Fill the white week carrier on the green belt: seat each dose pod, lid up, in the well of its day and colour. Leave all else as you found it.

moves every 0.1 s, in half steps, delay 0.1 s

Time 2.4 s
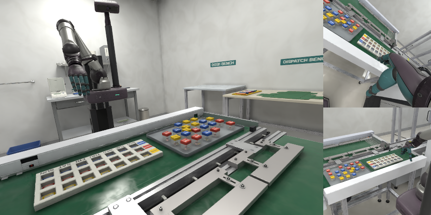C512 R408516441500600500553500415096t515488623i521606624m504606625r487607622l472604602e354418528

hold
B504500501
B514501502
R501500499 B528502504
B541503506
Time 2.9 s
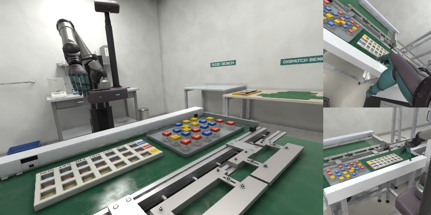C512 R412516437500600500554499416096t515488623i521606624m504606625r487607622l472604602e358418523

B550504508
B557504509
B560504509
B559504509
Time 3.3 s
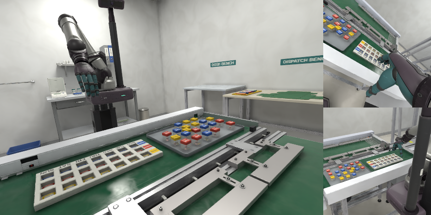C512 R430516418500600500556500417096t515488623i521606624m504606625r487607622l472604602e373418503

B555504509
B548503508
B539503506
B526502504
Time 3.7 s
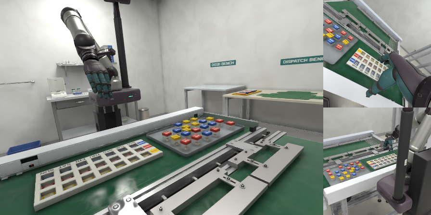C512 R448516400500600500558500419096t515488623i521606624m504606625r487607622l472604602e387418486

B512501502
hold
hold
hold
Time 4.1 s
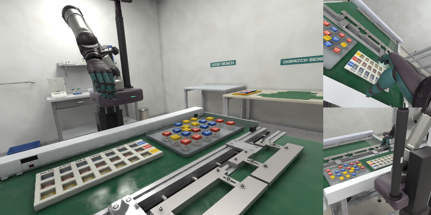C512 R448516400500600500558500419096t515488623i521606624m504606625r487607622l472604602e389418484

hold
hold
hold
hold
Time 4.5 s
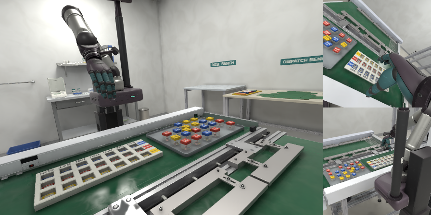C512 R448516399500600500558500419096t515488623i521606624m504606625r487607622l472604602e389418483

hold
Ri499500500m500490500r500497501
Ri497500500m500466493r500476499l501488505
Ri495500500m501446471r501442481l505457504
Ri495500500m502453457r502442455l507438480
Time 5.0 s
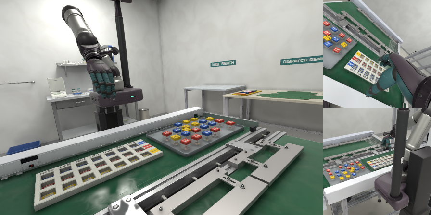C512 R448516399500600500558500419083t515488623i518605624m505568615r487574619l474585609e389418483

Rm501476463r503466451l505453456
Rm501493482l502481459
Rm501498493l500499479
Rm500500495l501500495
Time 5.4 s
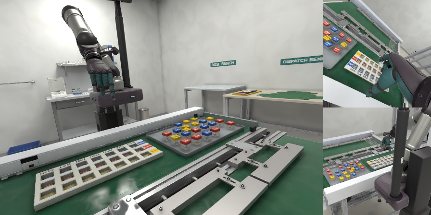C512 R448516399500600500558500419071t515488623i515605624m506543577r490540570l478538563e389418483

Rm500500496r500500496l501501496
Rt500503501i500494501
R507500502t500512502i500483502l500501498
R518500502t500511501i500484501
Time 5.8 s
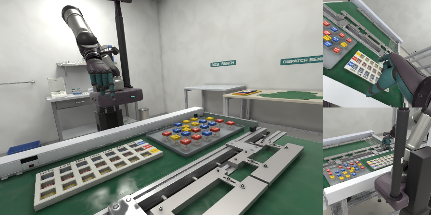C512 R449516400500600500558500419063t515492624i515597625m506543574r490540566l479539559e390418483

R542504504t500512500i500487500
R566508506t500509500i500488500
R595518507t500511500i500488500e569488462
R617528508t500511500i500495500e578494446
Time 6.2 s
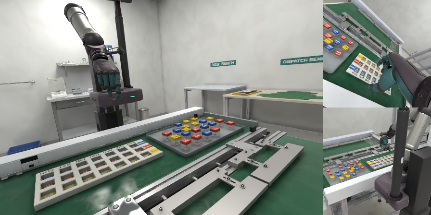C512 R462519400500600500558500419036t515509625i515577625m506543574r490540566l479539559e397416479

R627534509t500510500i500496500e581500437
R626538511t500499500i500497500e584506437
R620540510t500507499i501487498m500500498r500501498l500500499e592508443
R617544510t500503500i500499500m500501500r500501500l500500501e605512451
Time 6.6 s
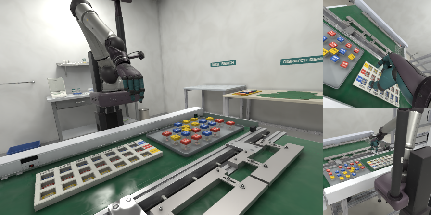C512 R481525401500600500558501419028t515514625i515572625m506543573r490540566l479539559e412417468

R617548510t500504500m500500501l500500501e614514458
R624554512r500500501e624524460
R633560512499502499500i500502500e629534458
R638566512
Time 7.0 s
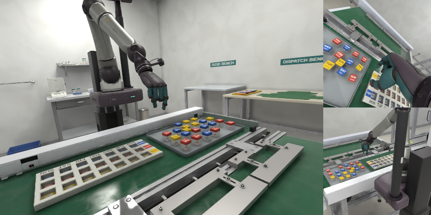C512 R502535402500600501558501419026t515518625i515574625m506543574r490541566l479539560e432421459

R640570511
R640574511
R637576511
R620572510
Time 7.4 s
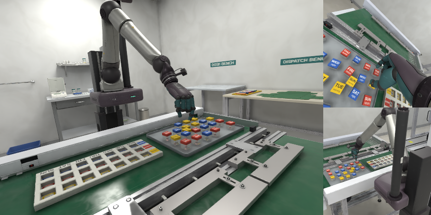C512 R527548404500600500558501418026t515518625i515575625m506543574r490541566l479539560e453432452

R600562510e580572471
R571544508
R545528504
R523514501
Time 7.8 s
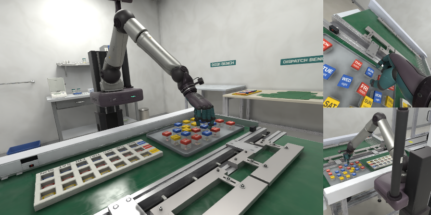C512 R542557405500600500558500418026t515518625i515575625m506543574r490541566l479539560e465442448

hold
hold
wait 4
R496496501
hold
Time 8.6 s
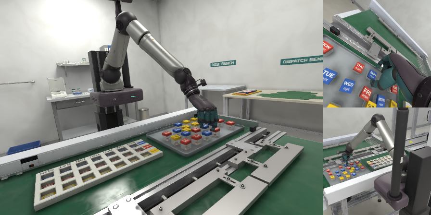C512 R543558405500600500558500418026t515518625i515575625m506543574r490541566l479539560e466443448

R494496500
hold
hold
hold
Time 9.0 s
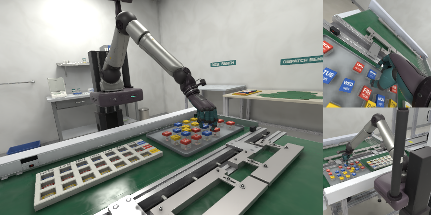C512 R543557405500600500558500418026t515518625i515575625m506543574r490541566l479539560e465443448

R496512501
R496524501
R496532501
R499528501
R499518501
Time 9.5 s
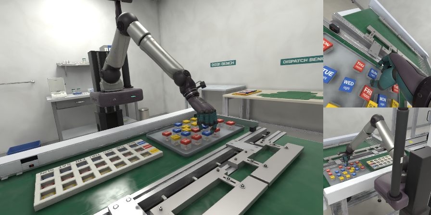C512 R543562405500600500558500418026t515518625i515575625m506543574r490541566l479539560e468445448

hold
hold
hold
Rt500506500i500496500
hold
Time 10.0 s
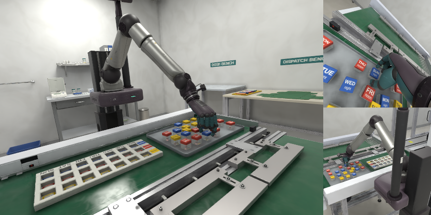C512 R543563405500600500558500418026t515518625i515575625m506543574r490541566l479539560e469446448

Rt500506500i500496500
Rt500505500i500496500
Rt500505500i500496500
Rt500505500i500496500
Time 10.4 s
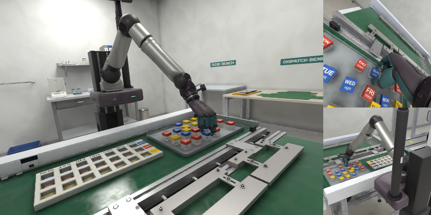C512 R543563405500600500558500418015t515526625i515569625m506543574r490541566l479539560e469446448

Rt500502499i500498499
Rt500507498i500493498m500500498r500500498l500500498
Rt500512496i501488497m500500497r500500497l501500497
Rt501514496i502486497m500500497r500500497
Rm500500497r500500497l501501497
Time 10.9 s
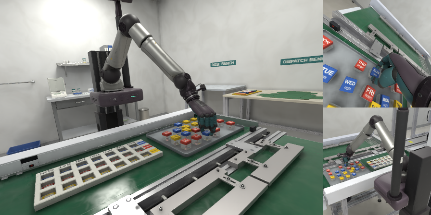C512 R543563405500600500558500418013t515528624i515568625m506543572r490540564l479539558e469446448

R496490501m500500497r500500497
R497480500m500500497r500500497l500500498
R497466500m500500497r500500497l500500498
R497458500
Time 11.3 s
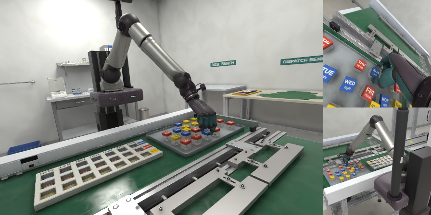C512 R543562405500600500558500418012t515528624i516568625m506543568r490540560l479540555e467444448

R487454498m500500497r500501497l500501498
R475458494
R450468482m500500497l500501498
R424478472m500501498r499501499
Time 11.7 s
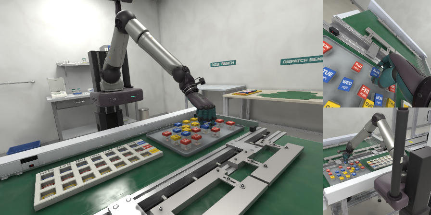C512 R540554404500600500558500418012t515528624i516568625m506543565r490541557l479541552e462440449

R396488460e442470494
R375494453e435470492
R363498448m500501499r500501499e434472494
R357500448e436476497
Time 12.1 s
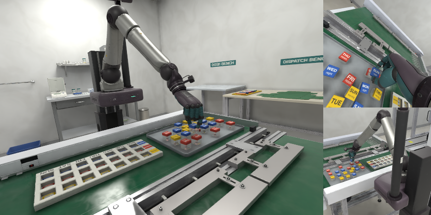C512 R519552396500600500558500418013t515528624i516568625m506545563r490542557l478541551e452434448

R357500448
R357502448
R357502448
R357502448
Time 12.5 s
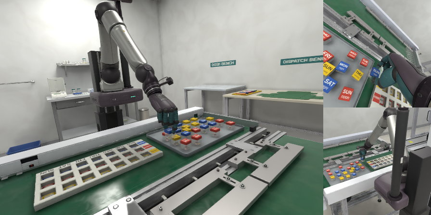C512 R498552387500600500558500418013t515528624i516568625m506545562r490543556l478541551e439431447

R357500448
R357500448e438498493
R360500448e449500496
R360502448e455504493
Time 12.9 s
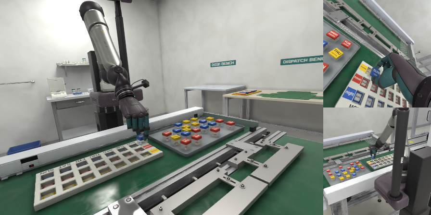C512 R470552377500600500558500418013t515528624i516568625m506545562r490543556l478541551e426431445

R360502448501502501500e458508490
R359500446e461512488
R357500448e459516483
R359502449e460522480
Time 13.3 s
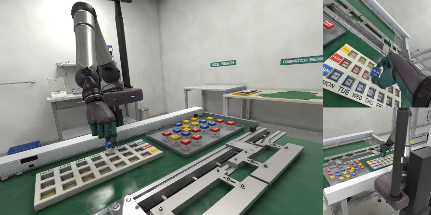C512 R449553369500600500557500418013t515528624i516568625m506545562r490543556l478541551e418433443

R360500448
R363500448
R377500454t502513497
R396500463
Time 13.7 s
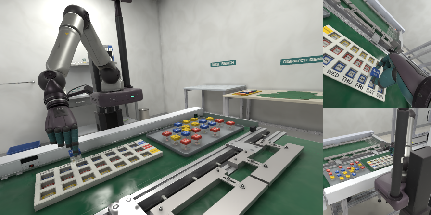C512 R424553359500600501557501418013t515528624i516568625m506545562r490543556l478541551e412437439

R427498475
R452498484
R476498492
Re486504500
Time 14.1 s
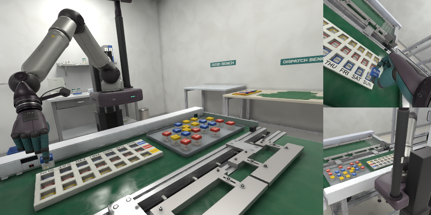C512 R411553354500600501557501418013t516528624i516568625m506545562r490543556l478541551e409441437

R496498501
hold
hold
R501512501
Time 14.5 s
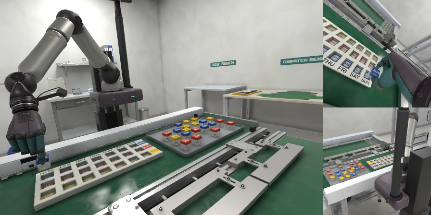C512 R411553354500600501557501418013t516528624i516568625m506545562r490543556l478541551e407441437

R500526503499500499500
R499534501
R499536501
R501530501
